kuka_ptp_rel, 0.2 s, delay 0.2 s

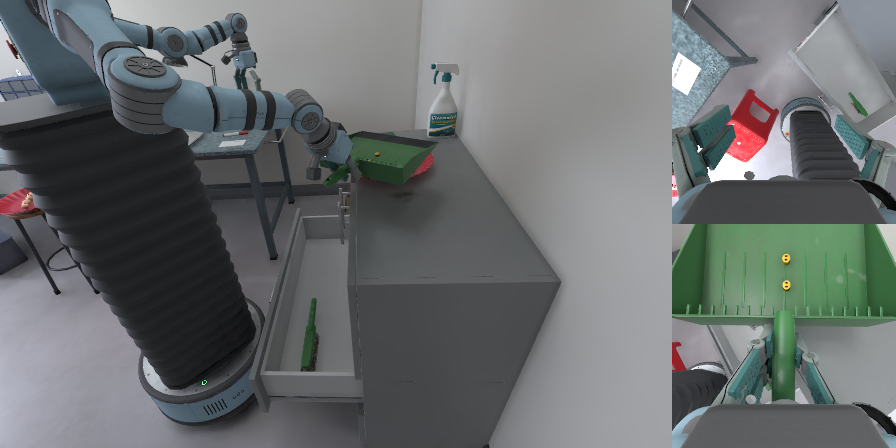R joints -11 65 83 85 -41 -30, 405 -498 684, 60 14 -79, 23 -97 0, 20. L joints 63 0 41 0 -104 0, 552 211 750, 0 0 -100, 0 -100 0, 120. Torso joints 503. Camera -70 -1018 1028, 51 64 -57, 74 -66 -8

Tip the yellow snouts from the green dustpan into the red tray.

R: PTP_REL {A1 7.78, A2 -5.02, A3 -0.77, A4 -8.93, A5 -13.08, A6 1.42}
R: GRIP(0.0)
L: PTP_REL {A1 -0.18, A2 -0.02, A3 0.46, A4 -0.02, A5 -0.25, A6 0.02}
